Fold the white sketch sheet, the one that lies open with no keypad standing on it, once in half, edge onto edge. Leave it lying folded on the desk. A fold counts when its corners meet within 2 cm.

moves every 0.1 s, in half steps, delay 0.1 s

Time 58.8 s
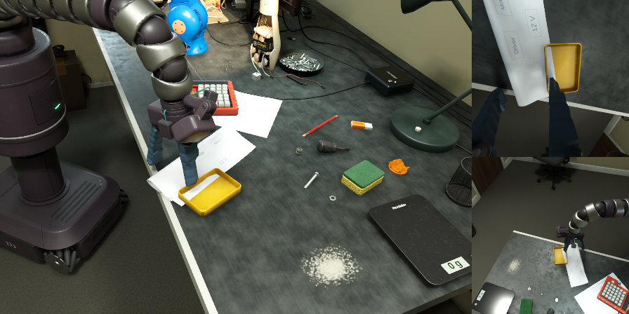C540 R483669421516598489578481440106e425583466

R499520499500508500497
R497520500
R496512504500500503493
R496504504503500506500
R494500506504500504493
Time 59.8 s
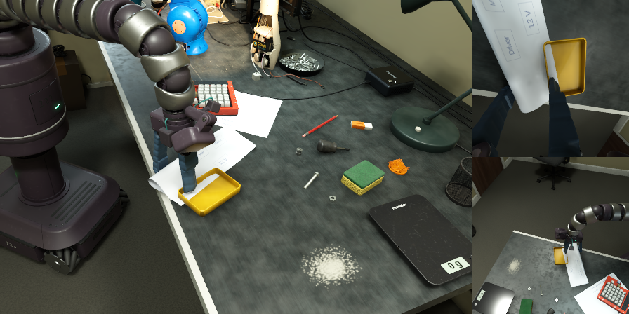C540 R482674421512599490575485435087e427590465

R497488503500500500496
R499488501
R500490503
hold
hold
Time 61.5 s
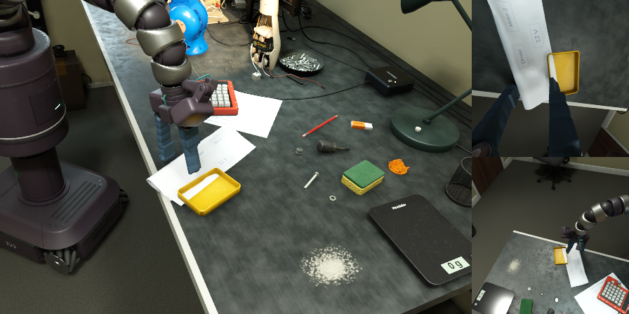C540 R484664430521596483575473440078e422570475

R525484579492494489490
R522492574493496490500
R524498569494498491493
R524504564494498491500
R522506557494500491497
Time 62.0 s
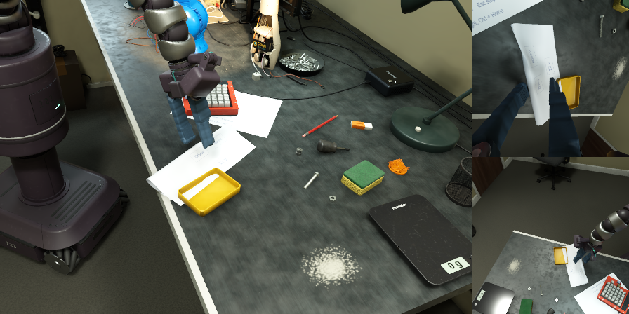C540 R491662450531592476573460445051e422561495

R517504545496500493500
R511504531
R504500518
hold
hold
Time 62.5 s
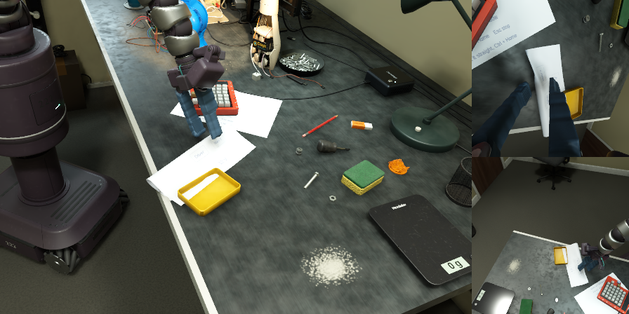C540 R496664460536589473571455446048e424561506

hold
R499498501499500499500
hold
R500502500496500496500
R500510500494500491500
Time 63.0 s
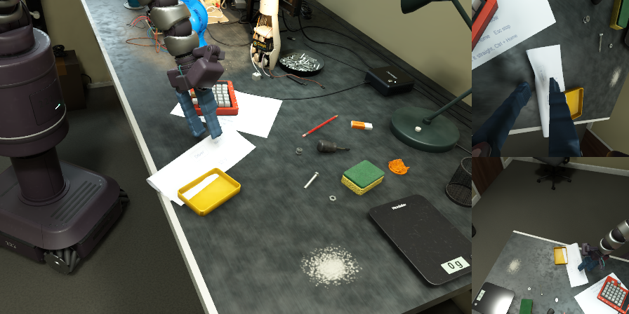C540 R496664460537589472571454447048e424561507

R497518503492500489500
R499518501490500487494
R499516501493500493500
R497516500497500497482
R500512500501500501500
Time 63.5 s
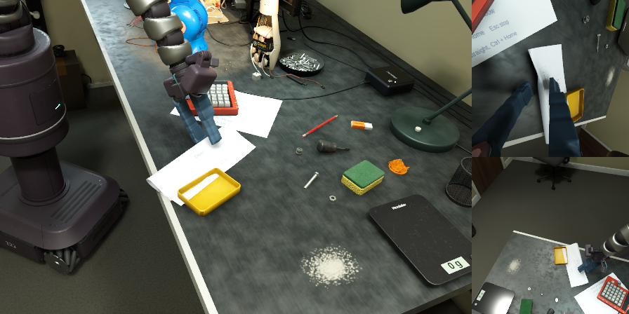C540 R495669460544584467567445450042e424564510

R499514501504500504488
R499510501503500503500
R497506500501500501500
R497502500
R499498501500500500495
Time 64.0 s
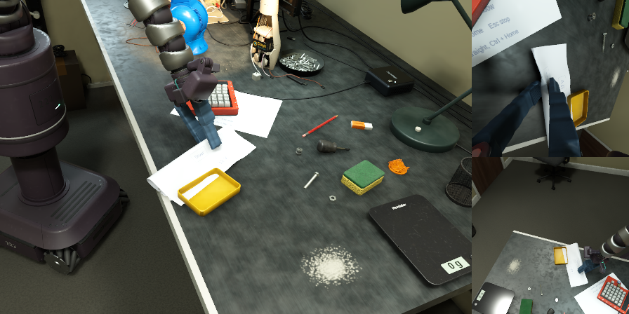C540 R496673460542585469568447449020e425566508

R499498501
hold
hold
hold
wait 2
R499496501503500503497
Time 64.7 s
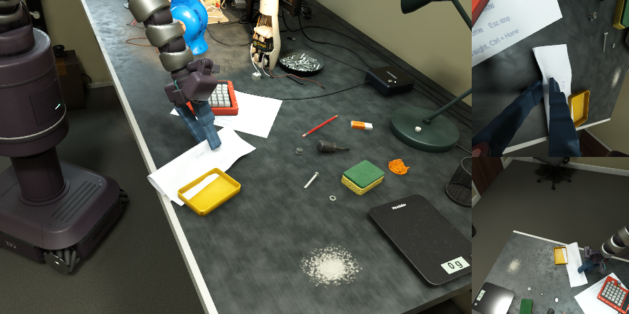C540 R496673460542585469568447449015e425566508

R497496500503500506500
R494498503503500506485
R496500504503500503500
R497498503
R496496501501500501500
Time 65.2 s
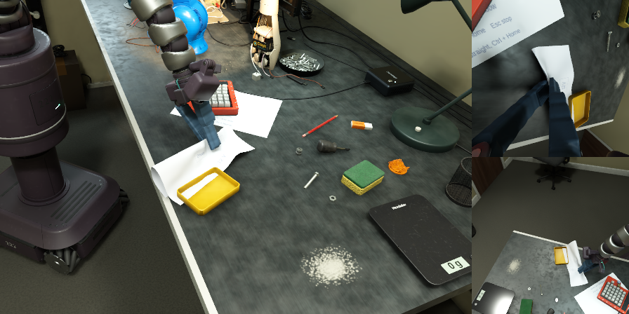C540 R495674461539587471570451448002e426566507

R497496503
hold
hold
hold
R500492500496500496500
R500486500492500491500
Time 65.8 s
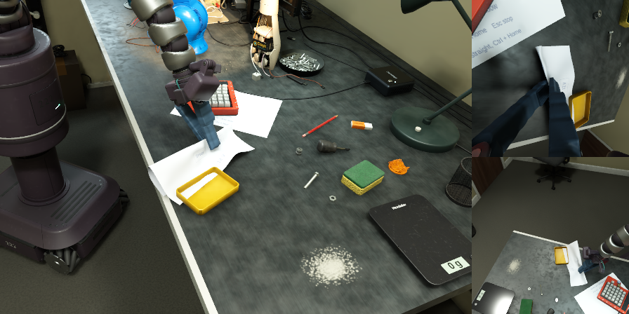C540 R495674461539588471570452448002e426566507

R500478500486500486500
R499474499482500481500
R501468499479500479500
R500468497480500480500
R499476499485502484500
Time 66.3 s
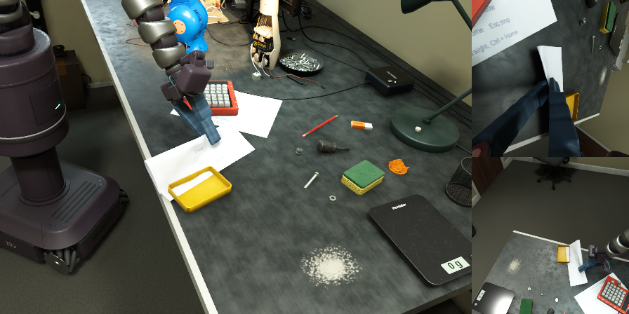C540 R496669461551576461562435456002e422565515

R501482499487502490500
R499490499
R496496499499500499500
hold
hold
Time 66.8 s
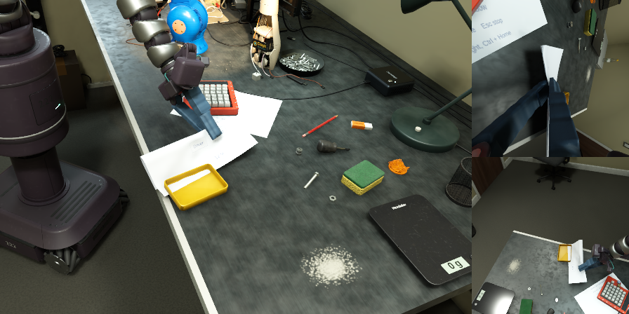C540 R496665460557568454556427461002e422567522

R499496501
hold
hold
R500502500503500503500
R501506501506500506500
R501514501510500510500
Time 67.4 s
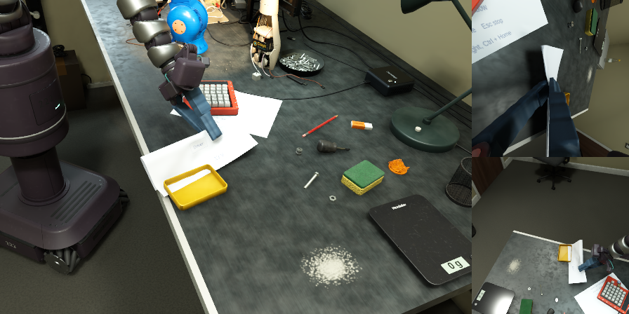C540 R496666460555571456558429459002e422566520

R501518501514500514500
R504518501515500516500
R503518500517498514500
R504510501513498510500
R499508499510500507510
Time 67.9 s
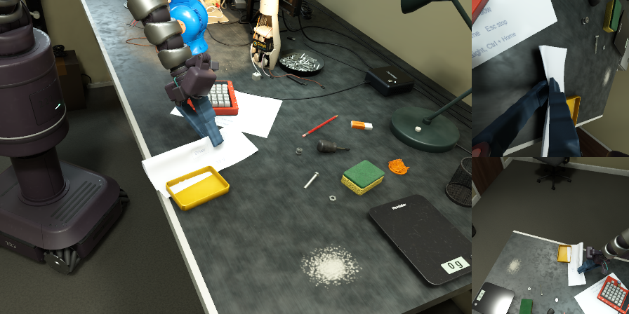C540 R497672460545582465566443451002e425566511

R500506503508500509507
R501500501508500509519
R499490501
R499478501499500499533
R499470501497500497500
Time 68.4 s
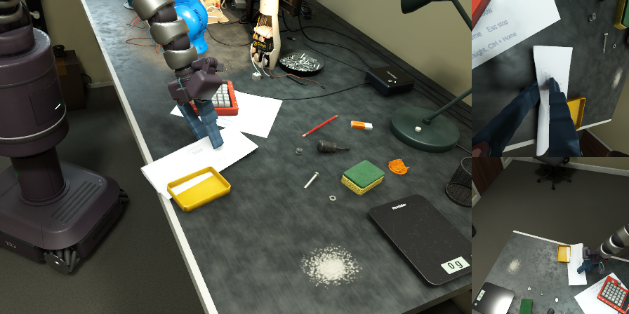C540 R497671460541586469569449448040e425565508

R497470503499500496510
R499482501
R499492501499500499500
hold
hold
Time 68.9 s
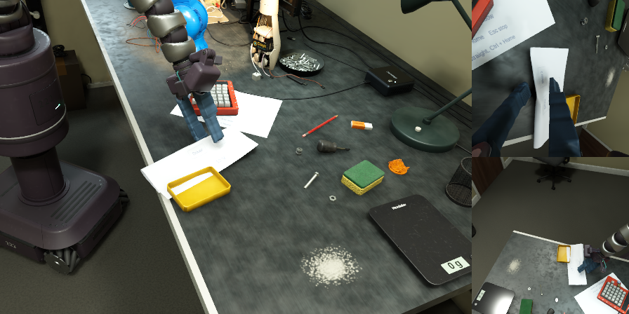C540 R497667461542585468568447449050e424563509

hold
hold
hold
R499498499
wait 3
R486492491499506499500
R472488480497514497504
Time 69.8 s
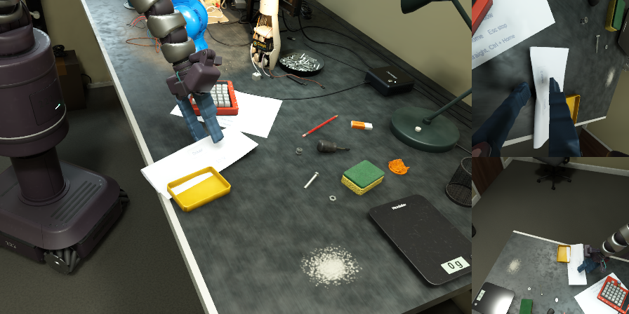C540 R497668460542585468568447449050e424563509

R459486470497522497500
R452486460496522496505
R451490456496514496500
R452500457497506500495
R462508464
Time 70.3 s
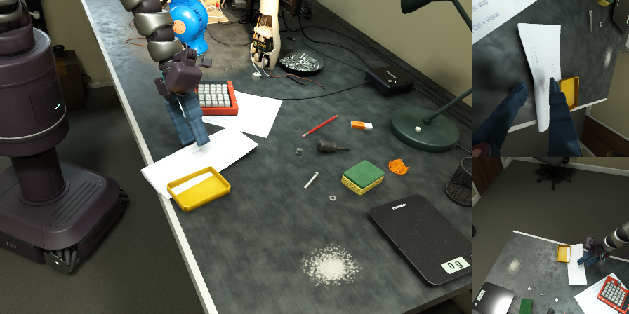C540 R486665451540582460557443441055e420561511

R475512474501502501484
R487516487504502504500
R496518496507500507487
R500520500510500510500
R500516500508500509490
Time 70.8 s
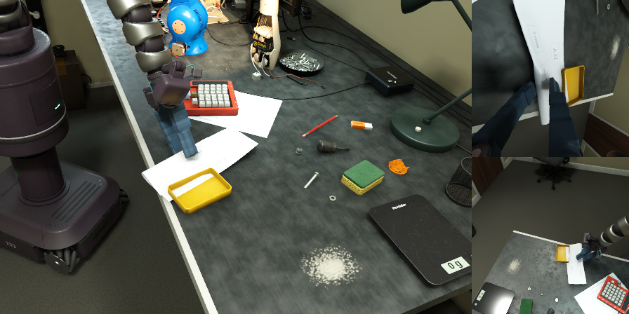C540 R481670445537585462558447438029e418562503

R497510500506500506500
R499504501
hold
R500498503500500500497
hold
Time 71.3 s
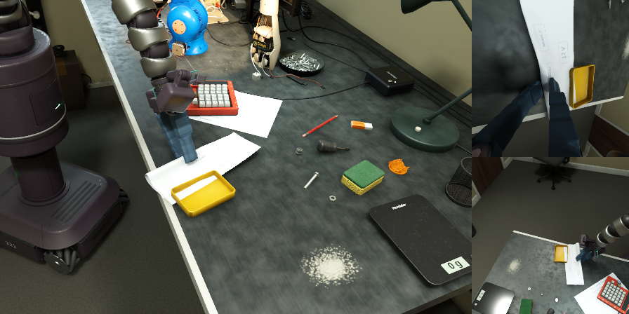C540 R480673445533588466561453436018e420564500

R499498501
hold
hold
hold
R500492500496500496500
R501488499492500491507
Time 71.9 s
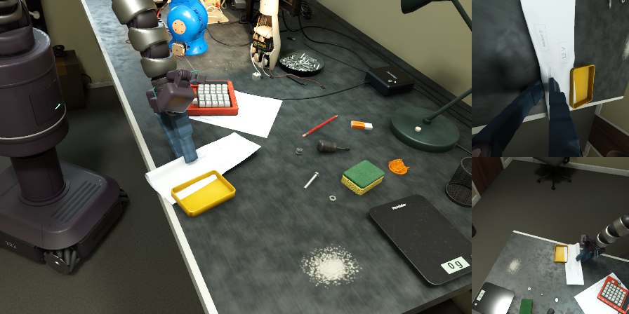C540 R481673445533588465560452436017e420564500

R504486496
R504490493499500501513
R506494492510500510500
R509498494521500519504
R506502494525500523500
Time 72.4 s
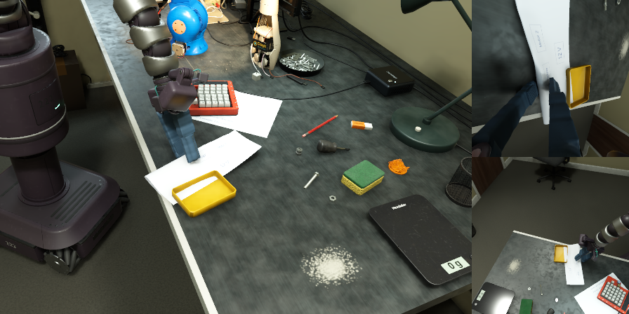C540 R483672444529591469562458434035e421565496

R504506496524498521500
R500508497524498521500
R499510499522500520500e529552438
R496512499520500517500e531554449
R499510499518500516500e534564461
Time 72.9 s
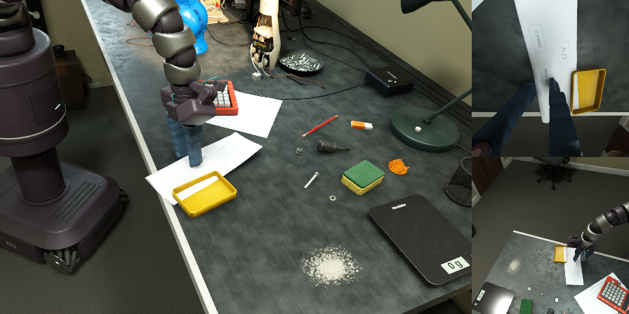C540 R484674443512599488568483429035e427573482

R497506500513500513497
R496508501508500509500
R497504503503500503492
R499500501496500496500
R500498503492500494494
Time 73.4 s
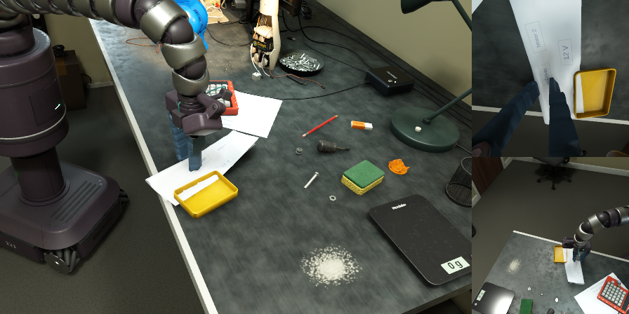C540 R483676442504600496569494428028e432584475

R500498503489500491500
R500498503490500490495
R497498503493500493500
hold
hold
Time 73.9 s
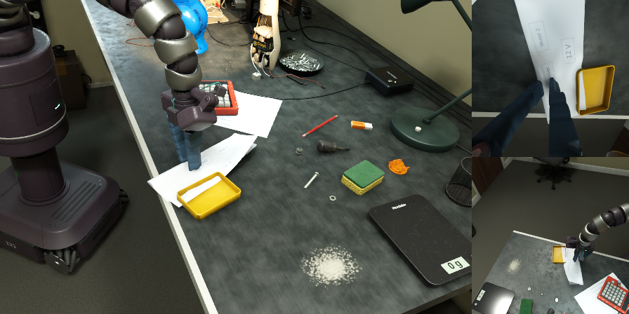C540 R483676443511599489568485428017e428576480

R499498501499500499500
hold
hold
R499490501499500499503
R500484503496500496511
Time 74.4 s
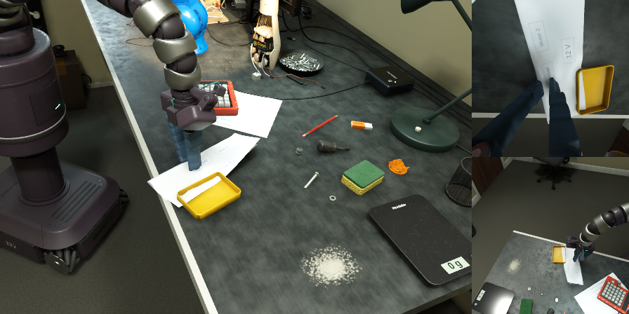C540 R483676443511599488568484428017e428575481

R501476504489500491500
R504470504483500486508
R506466509480500480500
R507464510479500479510
R515468516478500480500
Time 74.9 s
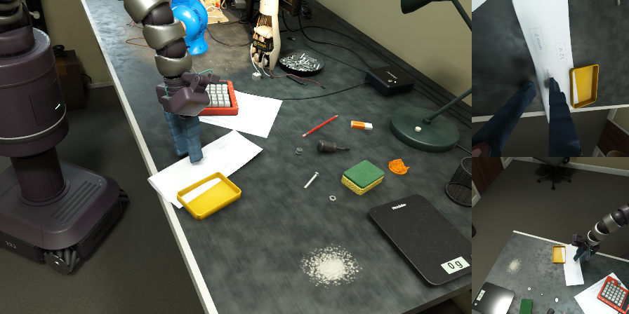C540 R484670444524594475565465432039e423565489

R524476521480500483507
R525480523486500486500
R518486519492500491500
R510492510496500496500
hold
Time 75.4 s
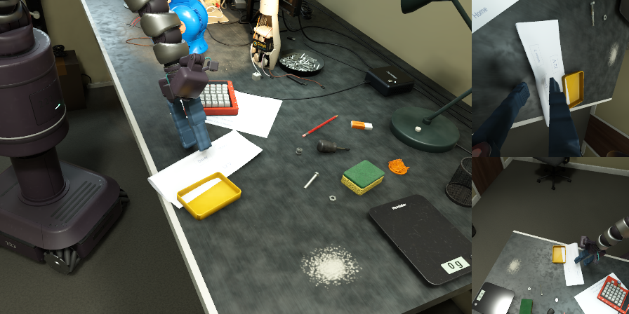C540 R489665448535586463559449438053e422561503

R500496500
hold
R500498500
R500502497503498503500
R500508492507496507497
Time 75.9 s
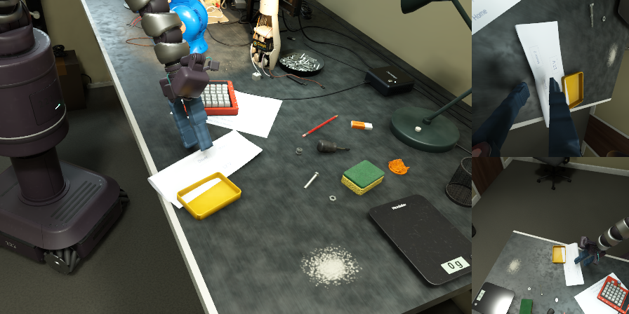C540 R490665448535586464560450438053e422562502

R502516484511494511500
R499524484515492516494
R502522487518494519500
R499524496521498521494
R499516499518500519500
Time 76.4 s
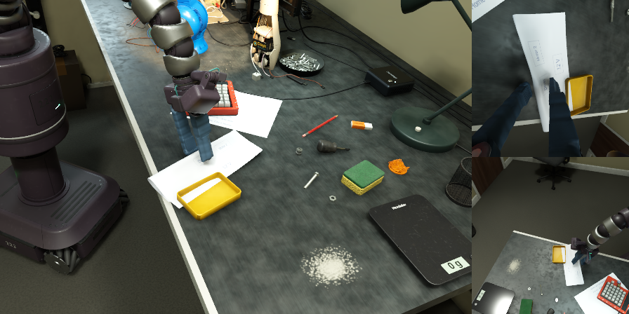C540 R490671445523595478569468435043e426567491

R497512500513500513493
R499504501508500509500
R499500501506500506493
R499496501503500503500
R497500503503500503494
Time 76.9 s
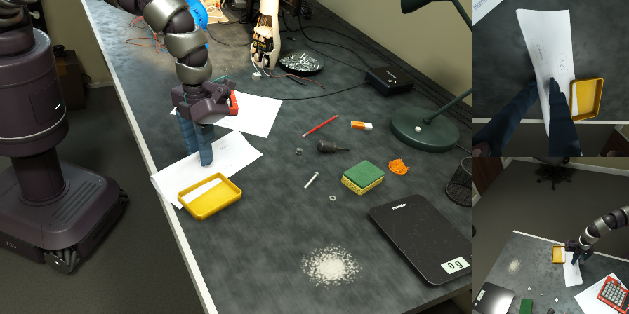C540 R490673445514598487571481432027e431576483

R499498501500500500500
R499494501497500497495
R499492501496500496500
R500496503496500496500
hold
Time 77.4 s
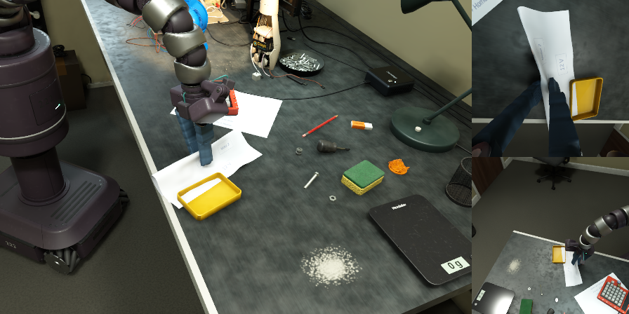C540 R490673445515598486571480433016e431576483

hold
hold
hold
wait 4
R500496500501500501504
R500496500503500503514
